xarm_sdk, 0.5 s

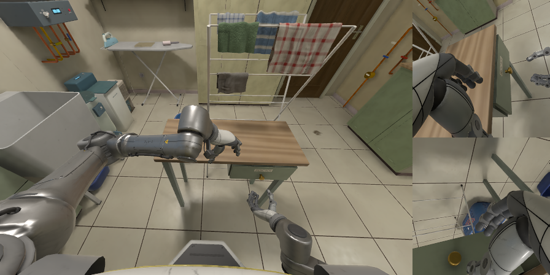R 391 -254 733, 96 -22 -19, 0 66 -75, 50, tips 13 18 134, 25 83 135, 6 84 135, -12 84 131. L 452 -61 940, 0 0 -100, -45 89 0, 100, tips 9 7 134, 25 -109 136, 7 -109 135, -12 -109 131. Base. Camera 133 1 1386, 69 2 -73, 3 -100 0
right.set_servo_cartesian([390.8, -254.5, 733.4, -104.2, 39.0, -112.2])
right.set_gripper_position(409)
right.move_thumb(13.2, 17.6, 133.8)
right.move_index(25.2, 83.3, 135.3)
right.move_middle(6.4, 84.0, 134.7)
right.move_ring(-11.5, 84.1, 131.5)
left.set_servo_cartesian([451.6, -61.2, 940.3, 179.8, 0.3, -153.4])
left.set_gripper_position(816)
left.move_thumb(9.2, 7.0, 133.8)
left.move_index(24.8, -108.9, 135.7)
left.move_middle(6.8, -108.6, 135.1)
left.move_ring(-11.7, -109.0, 131.0)
base.move(0.0, 0.0, 0.0)

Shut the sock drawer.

finish()
